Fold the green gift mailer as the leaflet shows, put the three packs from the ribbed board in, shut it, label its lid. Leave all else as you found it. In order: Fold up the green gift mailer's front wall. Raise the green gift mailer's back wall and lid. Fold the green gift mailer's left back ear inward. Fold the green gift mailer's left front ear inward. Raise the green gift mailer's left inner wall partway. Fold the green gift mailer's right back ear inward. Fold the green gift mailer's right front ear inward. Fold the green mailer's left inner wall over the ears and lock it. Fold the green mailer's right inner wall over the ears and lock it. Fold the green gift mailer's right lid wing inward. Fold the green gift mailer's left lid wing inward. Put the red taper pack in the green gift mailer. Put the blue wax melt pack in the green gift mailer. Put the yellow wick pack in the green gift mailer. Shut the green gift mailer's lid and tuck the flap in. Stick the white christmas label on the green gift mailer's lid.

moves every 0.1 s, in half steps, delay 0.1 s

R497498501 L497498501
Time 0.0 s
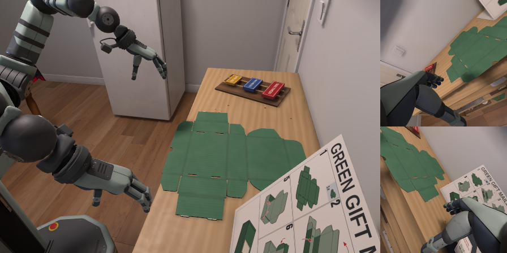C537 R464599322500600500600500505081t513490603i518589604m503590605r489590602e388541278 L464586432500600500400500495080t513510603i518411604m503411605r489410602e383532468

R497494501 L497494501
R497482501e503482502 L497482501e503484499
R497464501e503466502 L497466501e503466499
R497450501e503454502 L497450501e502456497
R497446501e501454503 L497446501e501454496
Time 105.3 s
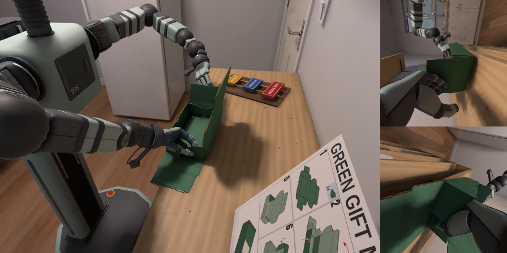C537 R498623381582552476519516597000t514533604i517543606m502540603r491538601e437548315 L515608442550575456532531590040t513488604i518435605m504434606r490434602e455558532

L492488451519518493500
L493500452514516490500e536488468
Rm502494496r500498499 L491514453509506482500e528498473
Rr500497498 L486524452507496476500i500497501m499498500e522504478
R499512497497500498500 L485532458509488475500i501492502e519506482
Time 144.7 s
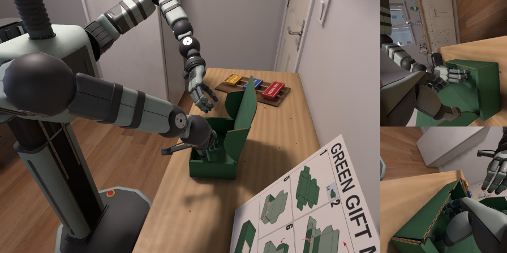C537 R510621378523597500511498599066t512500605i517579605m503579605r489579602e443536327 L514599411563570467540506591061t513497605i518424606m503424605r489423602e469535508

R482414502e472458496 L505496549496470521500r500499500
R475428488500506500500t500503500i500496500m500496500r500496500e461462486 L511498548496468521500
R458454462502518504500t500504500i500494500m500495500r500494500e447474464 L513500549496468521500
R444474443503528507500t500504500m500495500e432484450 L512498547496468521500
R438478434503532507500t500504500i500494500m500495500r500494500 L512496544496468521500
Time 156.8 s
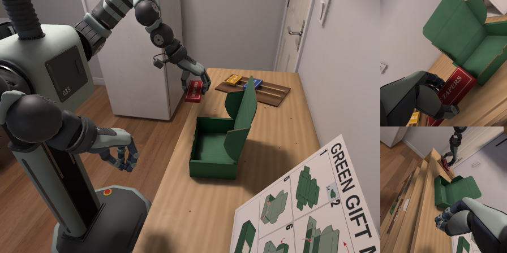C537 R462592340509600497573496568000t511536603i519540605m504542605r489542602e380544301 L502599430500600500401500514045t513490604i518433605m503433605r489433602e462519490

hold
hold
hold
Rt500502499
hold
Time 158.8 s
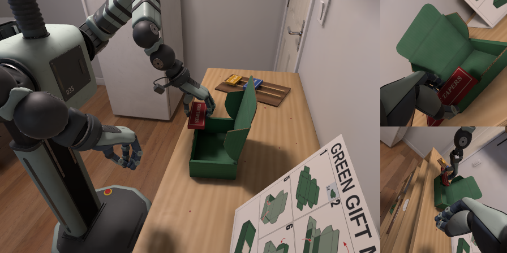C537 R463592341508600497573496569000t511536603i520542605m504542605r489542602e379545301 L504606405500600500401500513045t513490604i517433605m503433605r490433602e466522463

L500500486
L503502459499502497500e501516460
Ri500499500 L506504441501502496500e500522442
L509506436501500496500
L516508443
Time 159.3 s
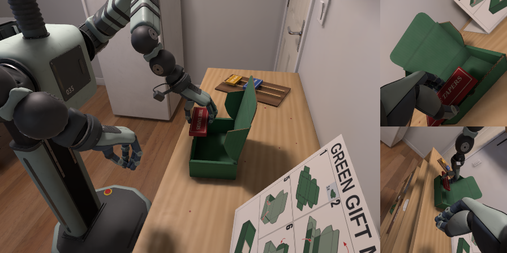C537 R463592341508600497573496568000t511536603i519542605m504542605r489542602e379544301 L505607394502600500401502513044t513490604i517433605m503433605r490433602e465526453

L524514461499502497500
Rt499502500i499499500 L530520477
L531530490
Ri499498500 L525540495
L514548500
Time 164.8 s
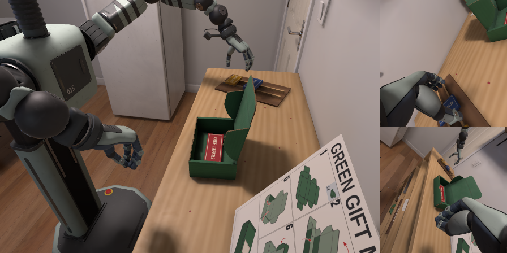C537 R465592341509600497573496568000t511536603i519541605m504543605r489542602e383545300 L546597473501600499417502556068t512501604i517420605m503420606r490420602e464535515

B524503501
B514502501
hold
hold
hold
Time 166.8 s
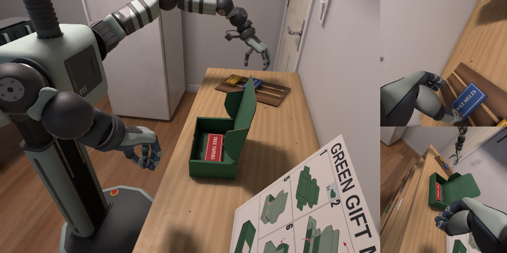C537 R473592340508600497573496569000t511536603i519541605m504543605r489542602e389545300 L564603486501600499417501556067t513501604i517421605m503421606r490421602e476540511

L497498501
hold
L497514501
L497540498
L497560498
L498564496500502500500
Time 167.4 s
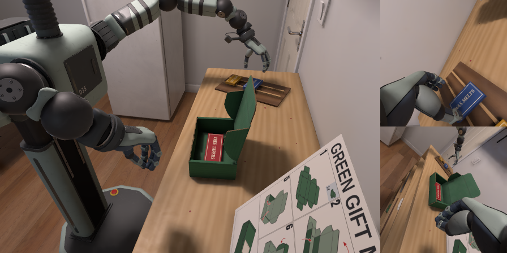C537 R473592340508600497573496569000t511536603i519541605m504543605r489542602e389545300 L564609486501600500417501556066t513500604i517421605m503421606r490421602e477544512

L498558499
L498546499
L497538501
L498534499
L497524501
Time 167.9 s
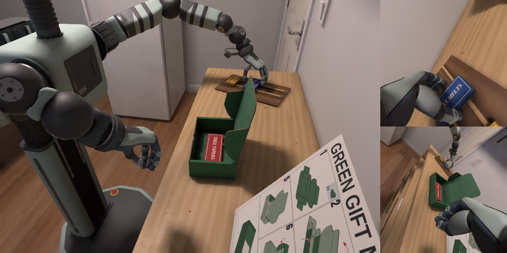C537 R473592340508600497573496569000t511536603i519541605m504543605r489542602e389545300 L564622485501600500418501557066t513500604i517421605m503421606r490421602e479550512

L497512501
hold
L497500501
Lt500496500i500503500m500503500r500504500
Lt500494500i500505500m500505500r500506500
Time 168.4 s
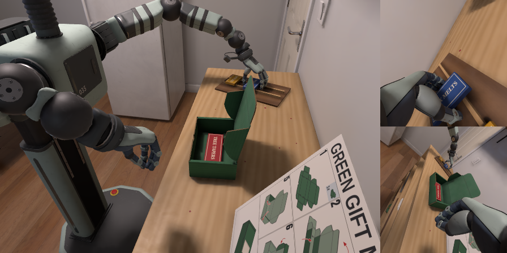C537 R473592340508600497573496569000t511536603i519541605m504543605r489542602e389545300 L564624485501600500418501557065t513500604i517422605m503422606r490421602e479551512

Lt500494500
Lt500494500i500505500m500505500r500506500
Lt500495500i500505500m500505500r500506500
Lt500495500i500505500m500505500r500506500
Lt500495500i500505500m500505500r500506501
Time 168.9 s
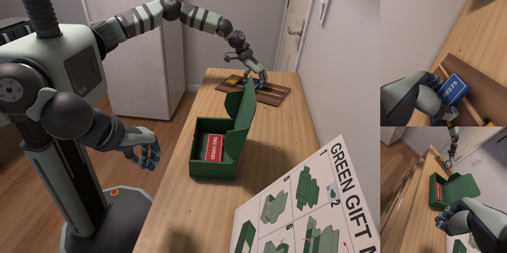C537 R473592340508600497573496569000t511536603i519541605m504543605r489542602e389545300 L564624485501600500418501557049t513491604i517430605m503429606r490427602e479550512

Lt500495500i500505500m500505500r500505501
Lt500498500i500501500m500501499r500506500
Lt500492500i500503500m500501499r500507500
Lt500486499i500506500m500503499r500505500
Lt501484498i500507499r500501500
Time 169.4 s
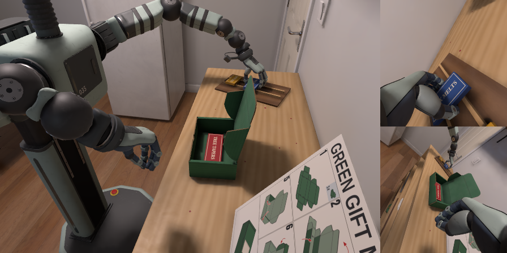C537 R473592340508600497573496569000t511536603i519541605m504543605r489542602e389545300 L565624485501600500418501557046t513490605i517431605m503431605r489432602e479550512

L496490502t500484498i500508499m500505499
L496470502i500509499m500506499
L498442499
L498424499
L492418494
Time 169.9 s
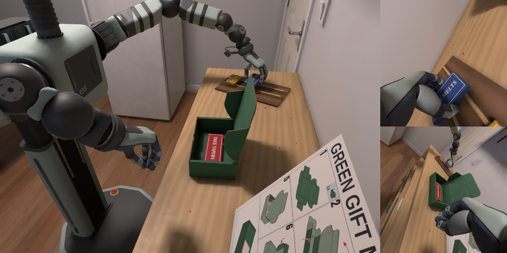C537 R473592341508600497573496569000t511536603i519541605m504543605r489542602e389545300 L564614485501600500418501557045t513489605i517432605m503431605r489431602e478545512

L481424485500496500500e485466504
L466444468500492500500
L447468450500488500500
L431486437500484500500
L425494428500482500500
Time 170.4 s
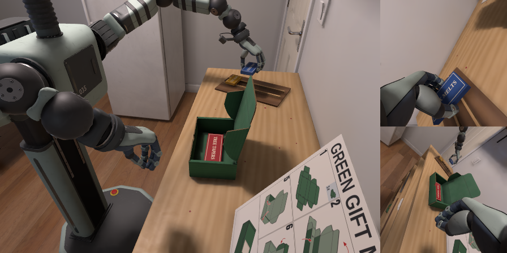C537 R473592340508600497573496569000t511536603i519541605m504543605r489542602e389545300 L554602475501600500413501550045t513489605i517432605m503432605r489431602e471537516

L421498423499482502500
L421502423501482503500
L423502424502482501500
L423502424500482500500
L420500425499482502500
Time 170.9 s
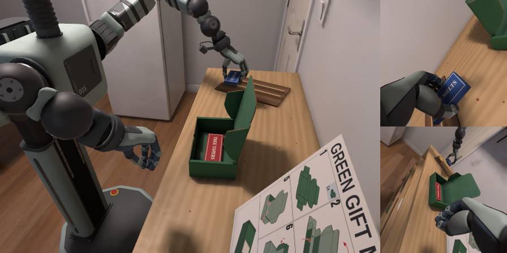C537 R473592340508600497573496569000t511536603i519541605m504543605r489542602e389544300 L534603455501600500406500534045t513489605i517432605m503432605r489431602e469530514

L420500425499482502500e514470447
L423500424500482500500e517468432
L423502424500482500500
L429502423499482502500
L435504418499484502500
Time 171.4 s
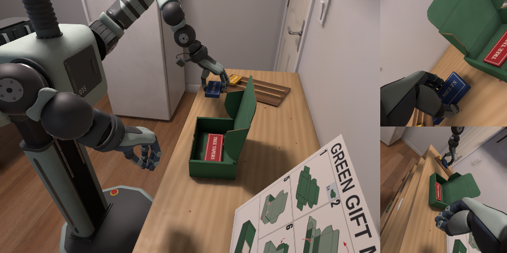C537 R473592340508600497573496569000t511536603i519541605m504543605r489542602e389545300 L514603435500600500402500519045t513489605i517432605m503432605r489431602e472521494

Rt500502499 L448506412499490502500
L462508405500494500500m501505500
L477510401500496500500e505506388
L482512397e505516392
L487508422
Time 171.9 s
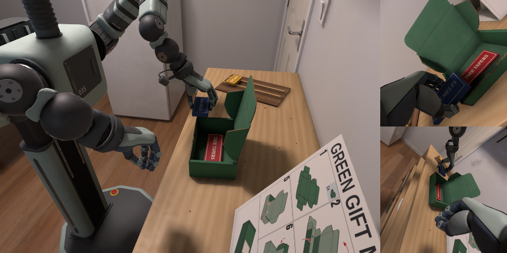C537 R473592340508600497573496569000t511536603i519541605m504543605r489542602e389545300 L505606409500600501401500513045t513489605i518432605m504431606r489431602e473519465

L493502464
L496500495
hold
L499498504
L500500486
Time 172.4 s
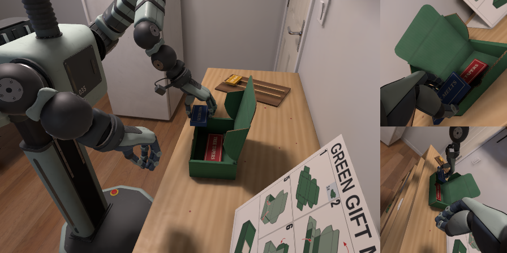C537 R473592340508600497573496569000t511536603i519541605m504543605r489542602e389544300 L505606404500600500401500513045t513489605i518432605m504431606r489431602e473519460

L501502455502498501500
L501506433
L505506428503498502500
L513510444
L528518466
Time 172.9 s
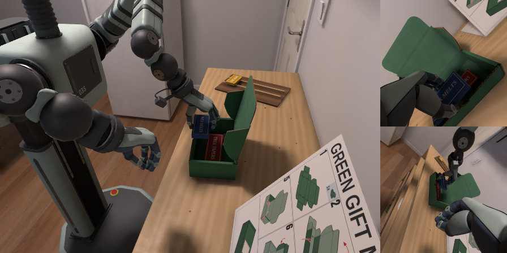C537 R473592340508600497573496569000t511536603i519541605m504543605r489542602e389544300 L506608389498600503401498512045t513489605i518432605m504431606r489431602e471524445

L534528482
L530538491
L522546496
L511550498
L504546501500498500500
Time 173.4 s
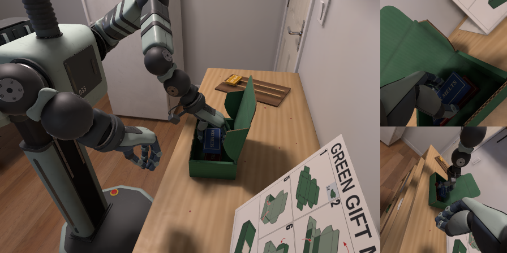C537 R473592340508600497573496569000t511536603i519541605m504543605r489542602e389544300 L513619385498600503401498512045t513489605i518432605m504431606r489431602e473532440

L501534503
L498522503t500493499i500504500m500502500
L498510503t500499500i500499500m500500501r500499500
Lt500501500m500499501
Li500499500m500498501
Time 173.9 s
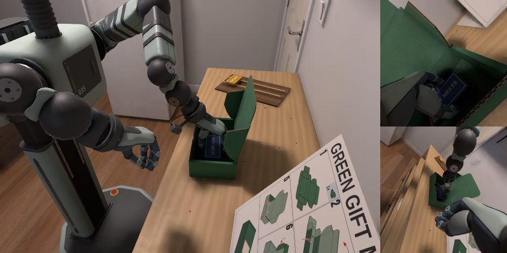C537 R473592340508600497573496569000t511536603i519541605m504543605r489542602e389544300 L514624385499600502401499511047t513491605i518431605m504432605r489431602e474535439

Li500499500r500498500
L498508503t499500500i500498500m500497501r500498500
Lt500504500i500495500m500492501r500495500
Lt500508500i500493500m500488501r500493500
Lm500487501
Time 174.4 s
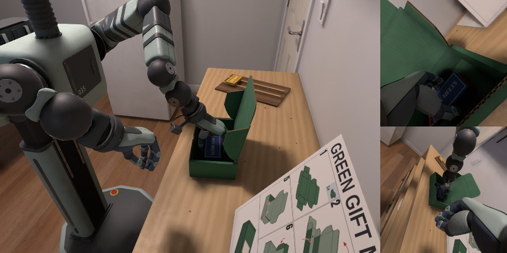C537 R473592340508600497573496569000t511536603i519541605m504543605r489542602e390544300 L514624385499600503401499511054t513495605i518426605m504429605r489426602e474536439

Lt500504500m500488501r500497500
Lm500499500
Lt500499500m500503500
Lm500504500
hold
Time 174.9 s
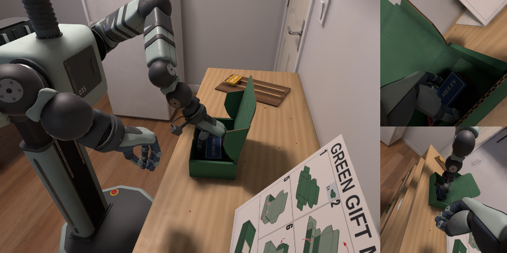C537 R473592340508600497573496569000t511536603i519541605m504543605r489542602e389544300 L514625385498600503401498511063t513499605i518423605m504422606r489423602e474536439

L498486503
Rt500503499 L498466503
Rt500503499 L491446503
Rt500503499 L481434507e489466517
Rt500503500 L469436513
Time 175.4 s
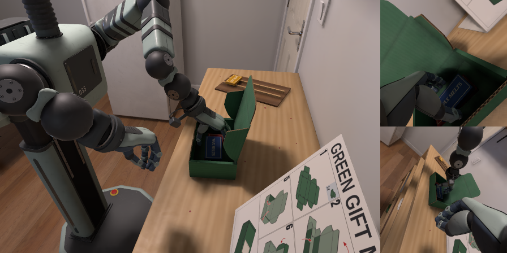C537 R473592340508600497573496569000t511536603i519541605m504543605r489542602e389544300 L512615386498600503401498511063t513498605i518423605m504422606r489423602e473530441

L459450525
L462466547
L475478573
L491486593
L500488601
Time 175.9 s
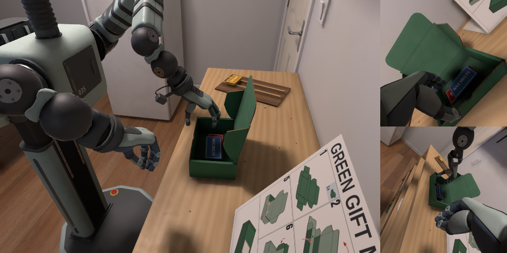C537 R473592340508600497573496569000t511537604i519542605m504543606r489542602e389544300 L505606400498600502401498511063t513498605i518423605m504422606r489423602e472520455

Rt500502499 L505488600
L510488600500502500500
L513488593500506500500t500502500i500497500m500498500r500497500e504498599
L518488584500510500500e503508600
L528488574500518500500t500502500i500498500
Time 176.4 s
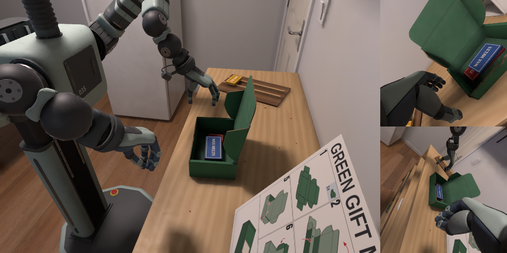C537 R473592340508600497573496569000t511537603i519542605m504543606r489542602e389545300 L508603424498600502401498515066t513500605i518421605m504421606r489421602e473518481

L535490559500526500500
L540490548498532499500
L543488543498534499500
L545488540498536499500
L544490539498538499500
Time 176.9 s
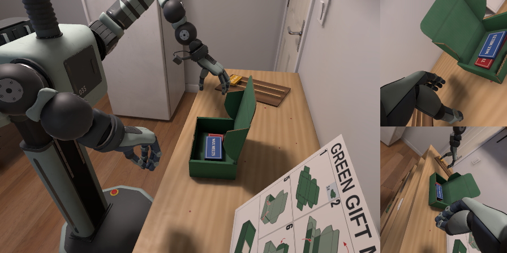C537 R473592340508600497573496569000t511536603i519542605m504543606r489542602e389545300 L519601437499600501409499542067t513501605i518421605m504421606r489420602e471525504

L545490540498538499500
L545490540499538497500
L545490540499540497500
L544490539498538499500
L533492529498530499500
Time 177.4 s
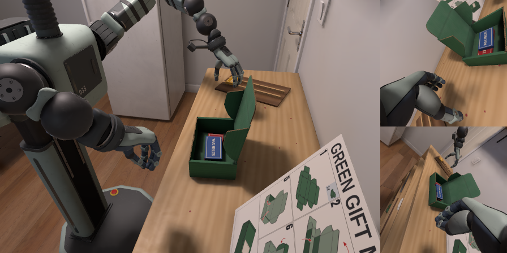C537 R473592340508600497573496569000t511536603i519542605m504543606r489542602e389545300 L532598447500600500429500571067t513501605i518421605m504421606r489420602e469532515

L516494516
hold
hold
hold
L497500501 B501501505
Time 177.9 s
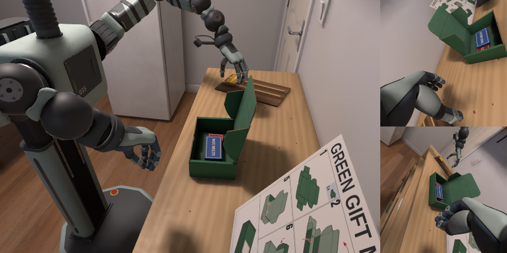C537 R473592340508600497573496569000t511536603i519542605m504543606r489542602e389545300 L534598449501600499434501575067t513501605i518421605m504421606r489420602e469532515

B505504519
B509508538
B513511552
B514513557
B513512553
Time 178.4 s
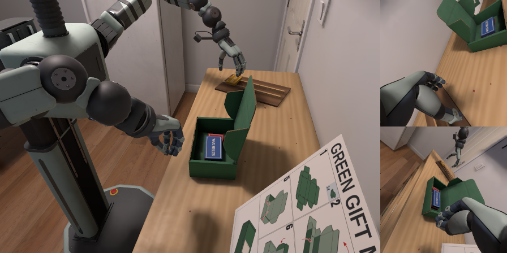C537 R490592356509600498563496578000t511536603i519542605m504543606r489542602e413544305 L535598472501600500424501565067t513501605i518421605m504421606r489420602e462533528

B509509540
B504504519
hold
hold
hold
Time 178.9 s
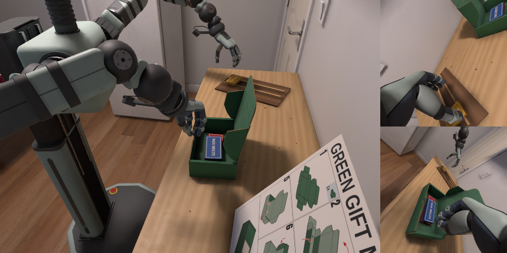C537 R497592365509600498557496582000t511536603i519542605m504543606r489542602e424545308 L534598484501600500420501559067t513501605i518421605m504421606r489420602e456532536

hold
hold
hold
hold
hold
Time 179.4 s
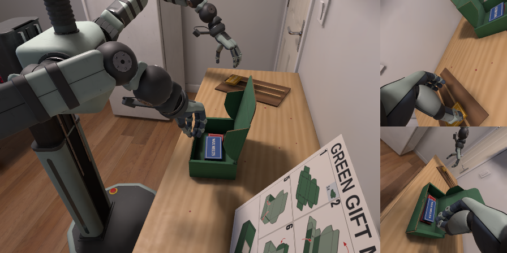C537 R497592366509600498557496582000t511536603i519542605m504543606r489542602e424545308 L534598485501600500420501559067t513501605i518421605m504421606r489420602e457533535

hold
Ri499498500
L507504512r500501500
L528512533t500495500i500503500m500501499
L544520553t500501500i500499500m500499500
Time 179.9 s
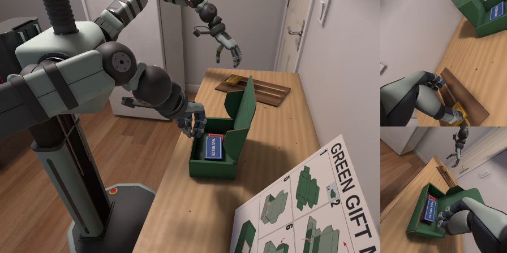C537 R497592365509600499557496582000t511537603i518542605m504543606r489542602e424545308 L537599487501600500420501559066t513500605i518421605m504421606r489421602e458533535

L553524562500502500500t500495500i500503500m500501499
L544520553t500501500i500499500
L524508528m500501500
L504500508t500502500i500499500
hold
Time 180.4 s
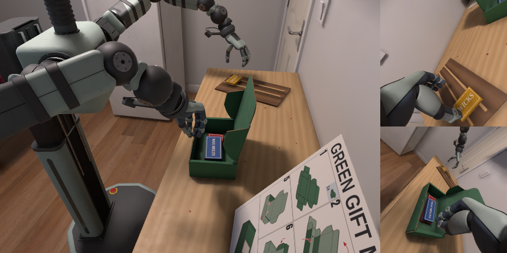C537 R498592366509600498557496582000t511537603i518542605m504543606r489542602e424545308 L546603498500600500420501560065t513499605i518421605m504422605r489421602e462537533

hold
L502526501502498504500t500498500i500502500m500503500r500503500
Rt499502499 L505556503506496506500i500501500m500501500
L506566502506496506500t500493500i500504500m500502500
L504560501504496505500t500499500i500502500
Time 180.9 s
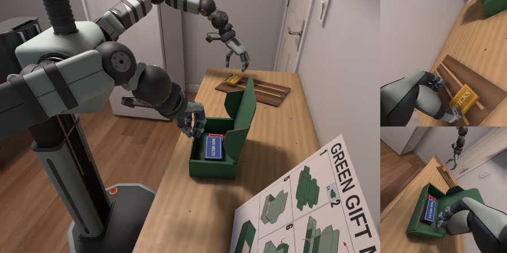C537 R498592365509600498557496582000t510536603i518542605m504543606r489542602e424545308 L547612498497600502419496559061t513497605i518423605m504423605r489423602e465539531

L501552503504498505500t500497500i500502500m500502500
Rt500502499 L498544503502498504500t500502500i500499500m500501500
L496536502
L496530502
L497518501
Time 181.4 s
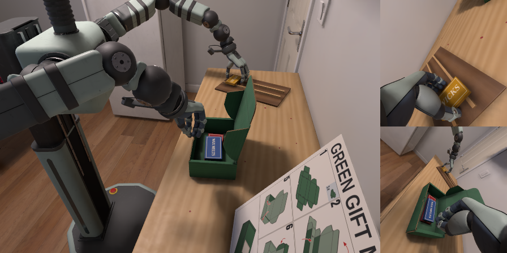C537 R497592365509600498557496582000t510536603i518542605m504543606r489542602e424545308 L547623498494600504418493557060t513497605i518424605m504425605r489424602e469544530

hold
hold
Li500501500m500502500r500502500
Lt500497500i500504500m500505500r500506500
hold
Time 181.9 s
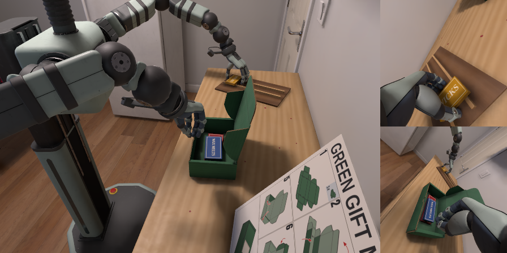C537 R497592365509600499557496582000t510536603i518542605m504543606r489542602e424545308 L547624498496600504418494557058t513496605i518425605m504426605r489426601e469544530

Lt500497500i500504500m500505500r500506501
Lt500497500i500504500m500505500r500506501
Lt500497500i500505500m500505500
Lt500497500m500505500
Lt500496500i500505500m500505500
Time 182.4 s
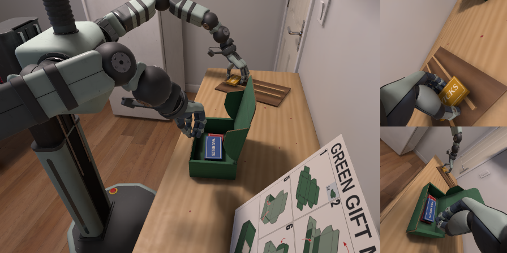C537 R497592365509600499557496582000t510536603i518542605m504543606r489542602e424545308 L547624498496600504418494557047t513492605i518432605m504434605r489428602e469544530

Li500505500m500505500r501505500
Lt500501500i500505500m500502500
Li500505500m499500500r500505500
Ri500497499 Li500503500m500499500r500505500
Lt500494499m500502499r500508500
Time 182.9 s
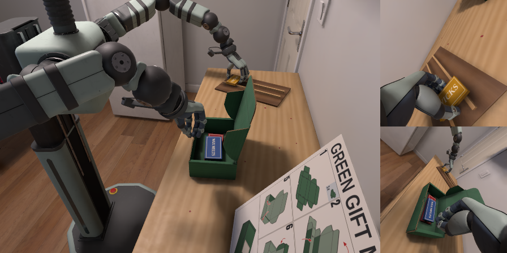C537 R497592365509600499557496582000t510536603i518542605m504543606r489542602e424545308 L547624498496600504418494557044t513493605i518437606m503436606r489430602e469544530

Lt501487499i500504499m500504499r500511501
L492502504t501483498i500506499m500505499
L493484503i500508498m500505499r500506501
L495460504t500484498i500510498m500507499r501500500
L498430499r500501499e491472496
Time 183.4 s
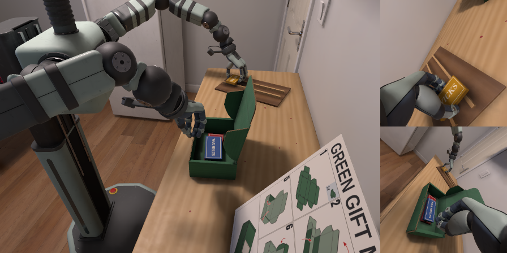C537 R498592366509600498557496582000t510536603i518541605m504543606r489542602e424545308 L547620498494600504418493557040t514490604i518438605m503437605r489438603e468542530

L497416498e489468495
L488420489500494500500r500500499
L477436480500488500500
L461462469499478497500
L446482459498468496500
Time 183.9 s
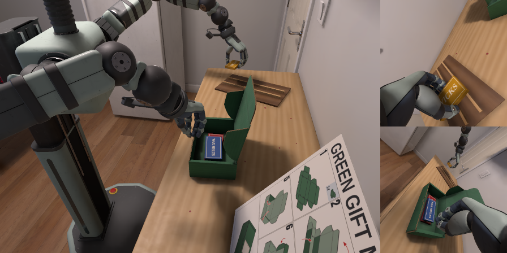C537 R497592365509600499557496582000t510536603i518541605m504543606r489542602e424545308 L543603494495600503413494550039t513490605i518438605m503438606r489437602e462534531

L434496451498464496500
L432500447498462496500
L433502446499462497500
L431502444499462497500
L433502446498462496500e513472463
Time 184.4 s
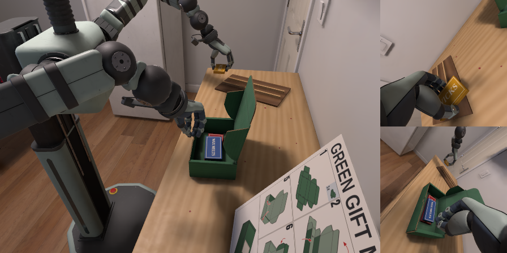C537 R497592365509600498557496582000t510536603i518541605m504543606r489542602e424545308 L526603480498600501402498518039t513490605i518438605m503438606r490437602e458528530

L435502449498464496500
L460502471499478497500
hold
L496500502
Rt500503500 L498500503
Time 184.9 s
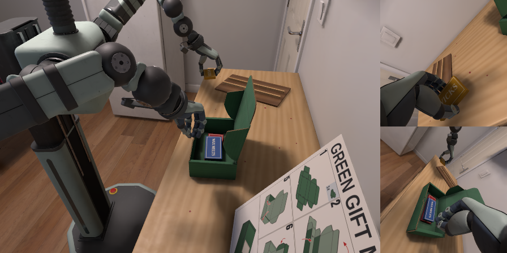C537 R497592365509600499557496582000t510536603i518541605m504543606r489542602e424545308 L517603473500600500400500501039t513490605i518438605m503438606r490437602e460523524

B500499499
B497492495
B491478486
L496496495500498500500 B485464477
B481454470
